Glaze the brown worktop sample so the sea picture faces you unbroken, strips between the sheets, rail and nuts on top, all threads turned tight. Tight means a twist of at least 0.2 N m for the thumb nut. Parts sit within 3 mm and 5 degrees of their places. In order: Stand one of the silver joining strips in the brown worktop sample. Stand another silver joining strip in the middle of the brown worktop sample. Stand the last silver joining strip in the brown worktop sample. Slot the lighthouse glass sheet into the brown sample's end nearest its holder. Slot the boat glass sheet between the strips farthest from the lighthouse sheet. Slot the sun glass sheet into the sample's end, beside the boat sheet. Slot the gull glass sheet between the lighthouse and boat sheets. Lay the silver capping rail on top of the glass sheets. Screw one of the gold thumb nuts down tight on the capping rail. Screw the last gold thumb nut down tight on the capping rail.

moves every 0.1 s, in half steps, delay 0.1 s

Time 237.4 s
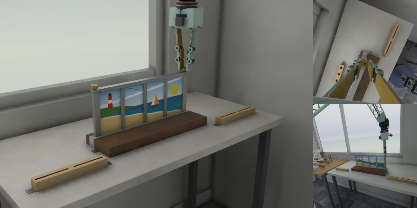C518 R533582633500600500577500436025e576429548

R501498499500580500500
R501498499500580500500
R501498499499580499500
R503498500499580499500
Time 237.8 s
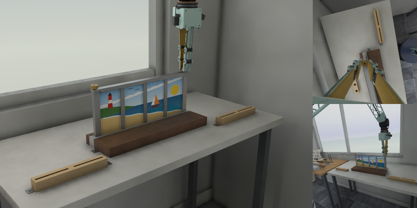C518 R533582633500600500527500404025e576428548

R501498499500582500500
R501498499500582500500
R501498499500580500500
R501498499499578499500
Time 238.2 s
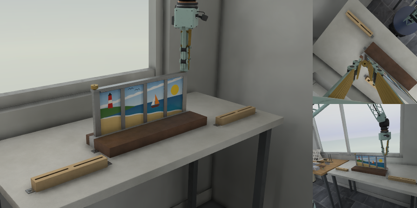C518 R533582634500600500466500406025e576429548

R501498499500566500500
R501498499500548500511
R501500499500526500500
R501500499499506499500
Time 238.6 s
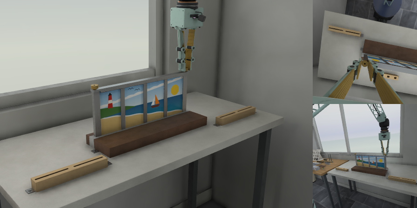C518 R533582634499600500426500433025e576428548

R500500500499482499500
R500500500500460500500
R500500500500440500500
R500500500500426500500
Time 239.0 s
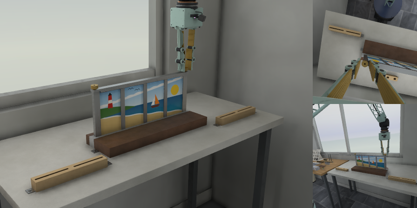C518 R533582633500600500434500425037e576429548

R499502501500420500500
R500500500500420500500
R500498500500420500500
R500500500500420500500
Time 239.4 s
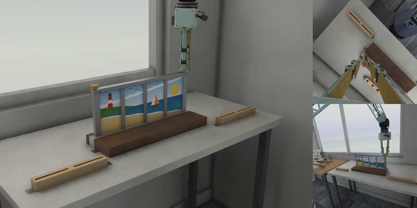C518 R533583633500600500485500401037e576429548

R500502500500420500500
R500500500500420500500
R500498500500420500500
R500500500500420500500
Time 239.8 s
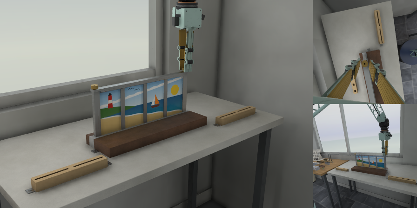C518 R533583633500600500544500410037e576429548

R500500500500420500500
R500500500500418500500
R500500500500418500500
R500500500500420500500
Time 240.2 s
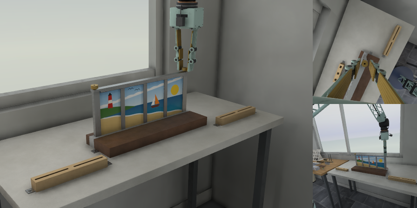C518 R533582633500600500588500452037e576429548

R500500500500420500500
R501500499500420500500
R500500500500420500500
R500500500499420499500
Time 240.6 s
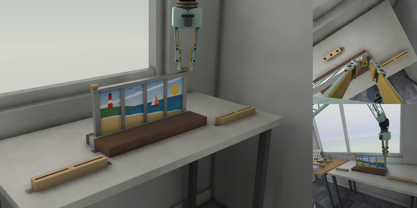C518 R533582633500600500599500511037e576428548

R500500500499420499500
R500502500500420500500
R500500500500420500500
R500498500500420500500
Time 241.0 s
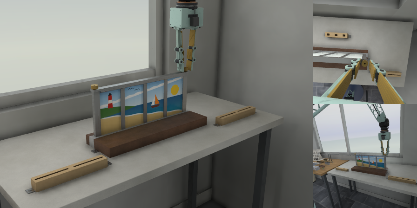C518 R533583633500600500576500565037e576429548

R500500500500420500500
R500500500500418500500
R500500500500418500500
R500500500500420500500
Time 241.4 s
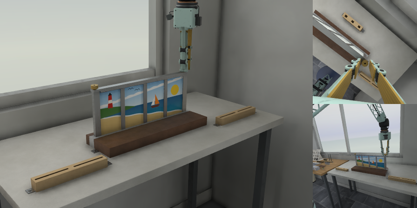C518 R533582633500600500524500597037e576429548

R500500500500420500500
R500500500500420500500
R500500500500420500500
R500500500500420500500
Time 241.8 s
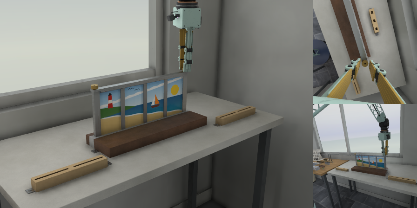C518 R533582633500600500465500594037e576429548

R500500500500420500500
R500500500500422500500
R500500500500434500500
R500500500500452500485
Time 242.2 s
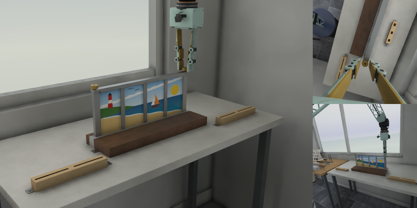C518 R533582633500600500418500557037e576428548

R500500500500474500500
hold
hold
hold
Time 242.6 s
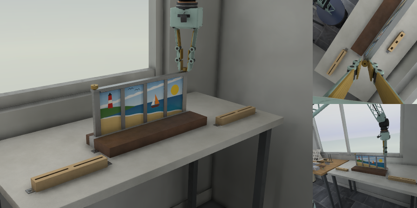C518 R533582633500600500407500536026e576428548

hold
hold
R501500499499520499500
R501500499499540499500
R501500499500560500500
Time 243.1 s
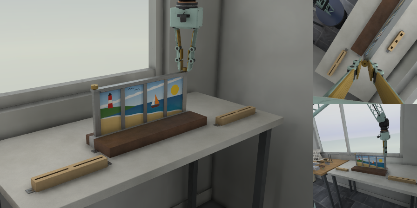C518 R533582633500600500409500542025e576429548

R501500499500574500500
R501500499500580500500
R501500499500582500500
R501500499500582500500
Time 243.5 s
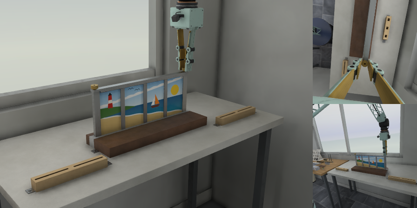C518 R533582633500600500441500581025e576428548

R501500499499582499500
R501500499499582499500
R501500499500582500500
R501500499500582500500
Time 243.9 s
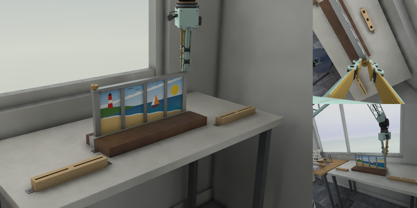C518 R533582633501600500498500600025e576429548

R501500499500582500500
R501500499500582500500
R501500499500582500500
R501500499500582500500
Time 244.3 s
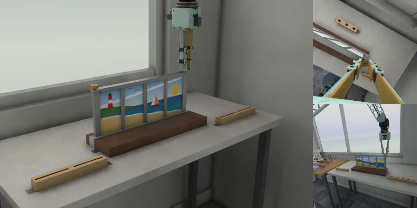C518 R533582633500600500555500583025e576428548

R501500499499582499500
R501500499499582499500
R501500499500582500500
R501500499500582500500
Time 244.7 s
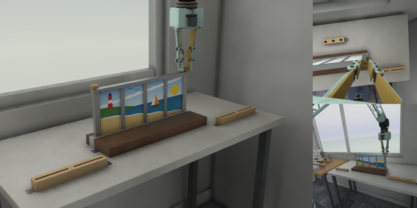C518 R533583633500600500593500537025e576429548

R501500499500582500500
R501500499499582501500
R501500499500582500500
R501500499500582500500
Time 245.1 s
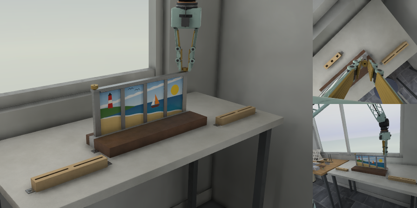C518 R533583633500600500597500477025e576429548

R501500499500580500500
R501500499500580500500
R501500499500582500500
R501498499500582500500
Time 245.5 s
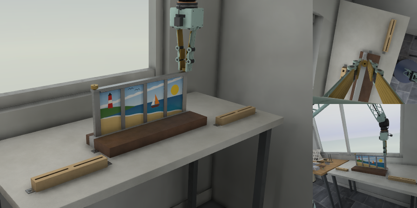C518 R533583633500600500567500426025e576429548

R503498500500582500500
R501498499500580500500
R501498499500582500500
R501498499500582500500
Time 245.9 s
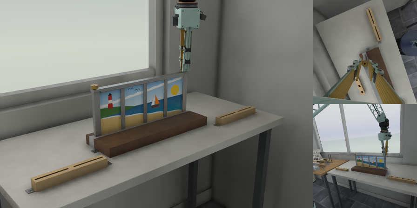C518 R533583633500600500512500401025e576429548

R501498499500582500500
R501498499500582500500
R501498499500578500500
R501498499500566500500
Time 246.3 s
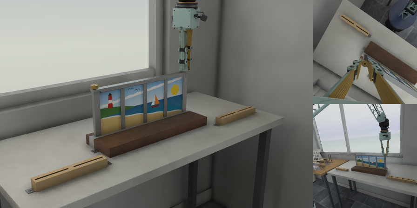C518 R533583633500600500453500412025e576429548

R501498499500550500511
R501500499500528500500
R501500499499506499500
R500500500500482500500
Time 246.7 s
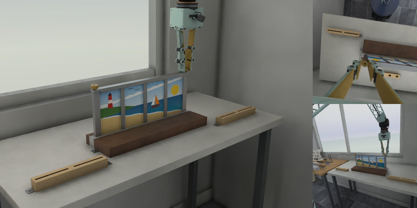C518 R533583633500600500424500435032e576428548

R499500501500462500500
R500500500500442500500
R500500500500426500500
R500500500500420500500
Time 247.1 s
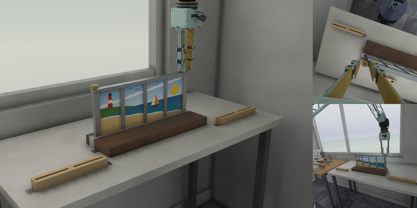C518 R533583633500600500443500418037e576429548

R500498500500420500500
R500500500500420500500
R500502500500420500500
R500500500500420500500
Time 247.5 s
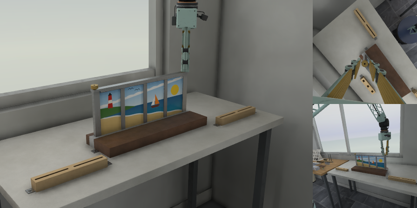C518 R533583633500600500500500400037e576428548

R500500500499418499500
R500500500499418499500
R500500500500420500500
R500500500500420500500
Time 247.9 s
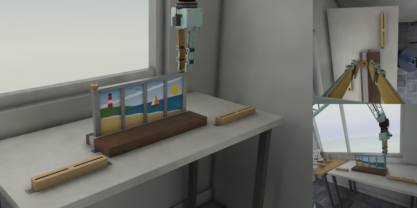C518 R533583633501600500558500418037e576429548

R500500500500420500500
R500502500500420500500
R500500500500420500500
R500498500500420500500
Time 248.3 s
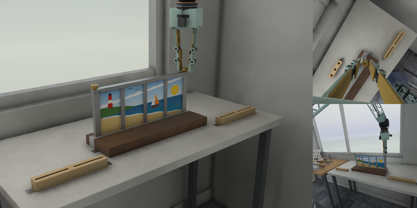C518 R533583633500600500594500465037e576429548

R500500500500420500500
R500500500500420500500
R500500500500420500500
R500500500500418500500
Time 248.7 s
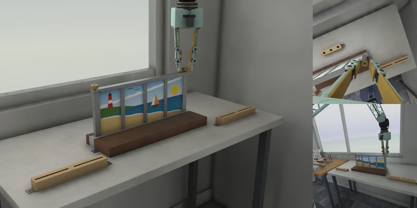C518 R533583633500600500597500525037e576429548

R500500500499418499500
R500500500499420499500
R500500500500420500500
R500500500500420500500
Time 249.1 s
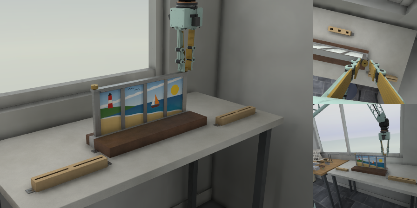C518 R533583633501600500565500576037e576429548

R500500500500420500500
R500502500500420500500
R501500499499420501500
R500498500499420501500
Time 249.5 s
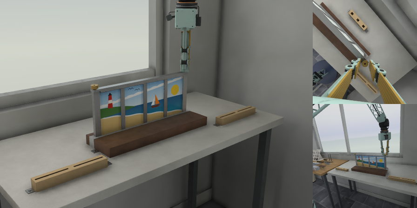C518 R533583633500600500510500600037e576429548

R499500501500420500500
R500500500500420500500
R500500500500418500500
R501500501500418500500
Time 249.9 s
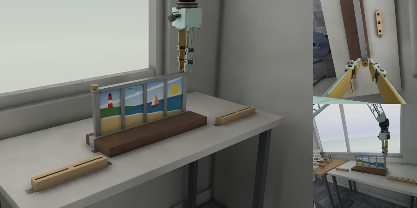C518 R533583633500600500451500587037e576429548

R500500500500422500500
R500500500500436500500
R500500500500452500485
R500500500500474500500
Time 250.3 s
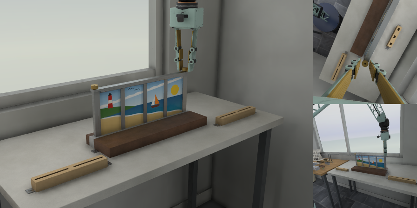C518 R533583633500600500412501547037e576429548

hold
hold
hold
hold
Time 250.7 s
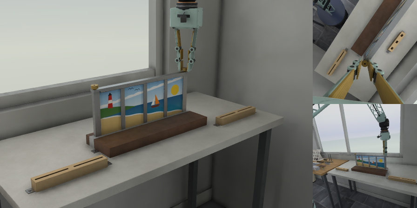C518 R533583634500600500407500537026e576429548

hold
R501500499500520500500
R501500499500540500500
R501500499500560500500
R501500499500574500500
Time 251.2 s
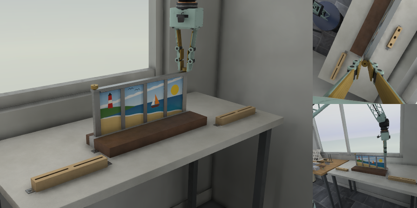C518 R533583634500600500416500554026e576429548

R501500499500582500500
R501500499500582500500
R501500499500582500500
R501500499500582500500
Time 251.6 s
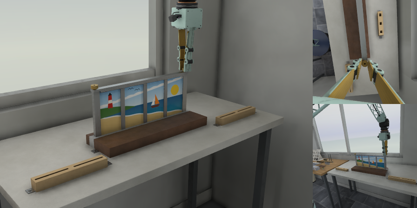C518 R533583633500600500460500592026e576429548

R501500499500584500500
R501500499500584500500
R501500499500582500500
R501500499499582499500
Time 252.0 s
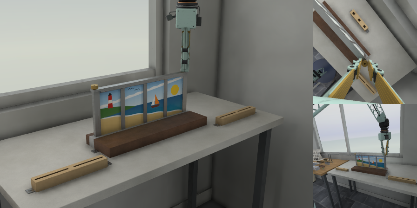C518 R533583633500600500521500598026e576429548

R501498499499582499500
R500498500500582500500
R500498500500582500500
R500498500500582500500
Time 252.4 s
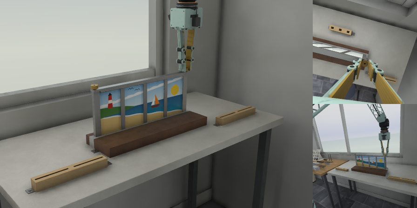C518 R533583633500600500573500568025e576429548

R500498500500580500500
R500498500500580500500
R500498500500580500500
R500498500500580500500
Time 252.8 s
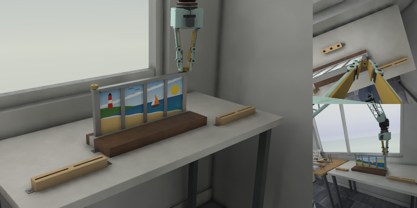C518 R533583633500600500599500514025e576429548

R500498500500580500500
R503498500500580500500
R503498500500580500500
R501498499500582500500
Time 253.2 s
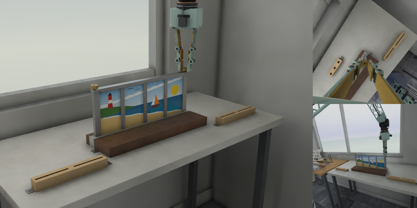C518 R533583633500600500590500455025e576429548

R501498499500582500500
R501498499500580500500
R503498500500580500500
R503498500500580500500
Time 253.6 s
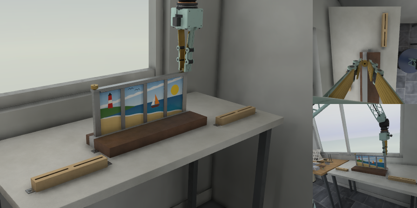C518 R533583633500600500548500412025e576429548

R503498500500580500500
R501498499500580500500
R501498499499582499500
R501498499499582499500
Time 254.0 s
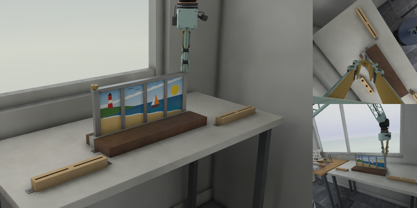C518 R533583633499600500489500401025e576429548

R503498500499580499500
R501498499500576500500
R501498499501566499500
R501498499501550499511
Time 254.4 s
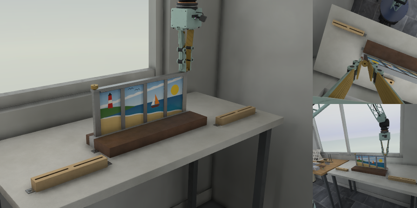C518 R533583634500600500436500423025e576429548

R501498499500526500500
R501500499499506499500
R501500499499482499500
R500502500500462500500
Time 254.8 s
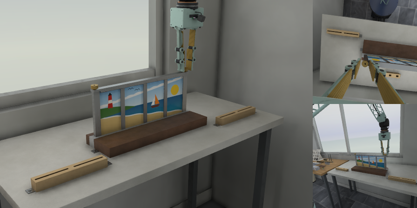C518 R533583633500600500425500434037e576429548

R500500500500440500500
R500500500500426500500
R500502500500420500500
R500500500500420500500
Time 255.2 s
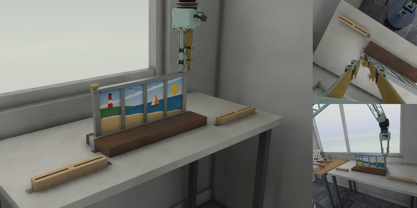C518 R533583633500600500463500407037e576429548

R500498500500420500500
R500500500500420500500
R500500500500420500500
R500500500500420500500
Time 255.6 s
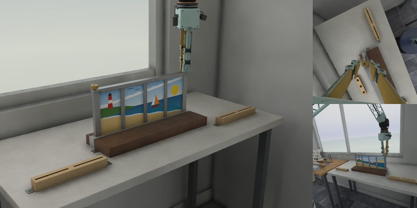C518 R533583633500600500522500403037e576429548

R500500500500418500500
R500500500500418500500
R500500500500420500500
R500500500499420499500
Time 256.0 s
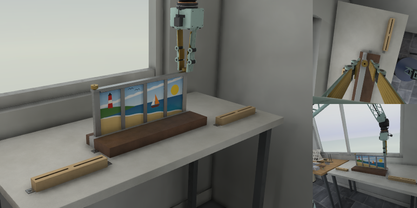C518 R533583633500600500575500433037e576429548

R500500500500420500500
R500502500500420500500
R501500499500420500500
R500500500500420500500
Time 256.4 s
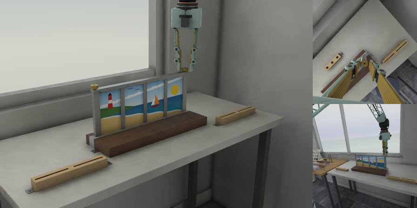C518 R533583633500600500599500487037e576429548

R500500500500420500500
R500500500500420500500
R500500500500418500500
R500500500500420500500
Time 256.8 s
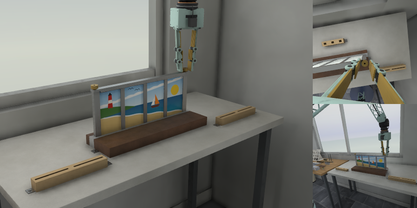C518 R533583633500600500589500546037e576429548

R500500500500420500500
R500500500500420500500
R500500500500420500500
R500500500500420500500
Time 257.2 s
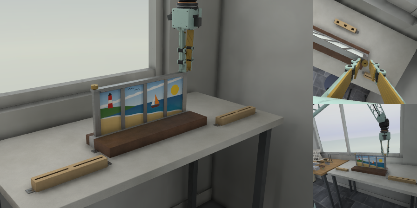C518 R533583633500600500546500589037e576429548

R500500500500420500500
R500500500500420500500
R500500500500418500500
R500500500500418500500
